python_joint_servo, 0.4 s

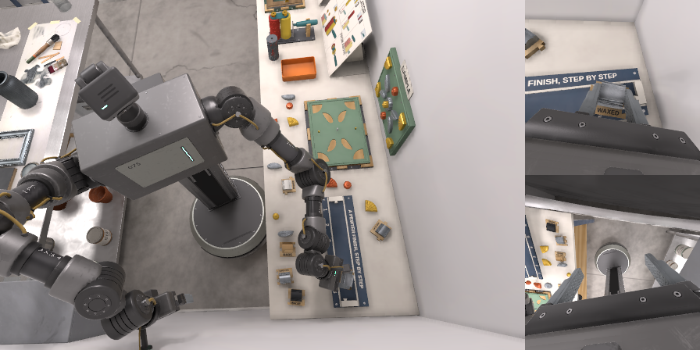R joints 145 2 -147 103 -28 44 -172, 513 -118 411, 0 0 -100, 0 -100 0, 110. L joints 33 30 -39 85 -5 -88 -95, 641 393 80, 43 52 -74, 77 -64 0, 41. Torso joints 879. Base. Camera 606 219 1247, -37 4 -93, 39 91 -11
right.servo_j([2.532, 0.030, -2.560, 1.794, -0.487, 0.768, -3.009])
right.gripper.move(0.110)
left.servo_j([0.578, 0.516, -0.689, 1.480, -0.094, -1.528, -1.657])
left.gripper.move(0.041)
torso.move(0.879)
base.move(0.000, 0.000, 0.000)

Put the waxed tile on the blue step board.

right.servo_j([2.533, 0.030, -2.559, 1.794, -0.487, 0.769, -3.008])
left.servo_j([0.776, 0.354, -0.793, 1.056, 0.003, -1.554, -1.510])
left.gripper.move(0.030)
